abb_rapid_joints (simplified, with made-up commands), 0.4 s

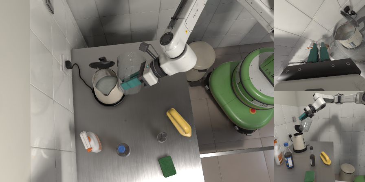R joints 88 95 -88 119 -136 53 109, 846 -250 367, 82 -23 -52, -54 -59 -60, 12. Torso joints 550. Camera 941 -1 1249, -12 -23 -97, -85 53 -1
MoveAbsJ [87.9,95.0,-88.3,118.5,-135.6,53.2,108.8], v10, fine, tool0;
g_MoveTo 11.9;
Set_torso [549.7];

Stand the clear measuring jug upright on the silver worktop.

MoveAbsJ [83.8,101.3,-93.0,121.1,-134.4,67.7,107.0], v150, fine, tool0;
g_MoveTo 0.1;
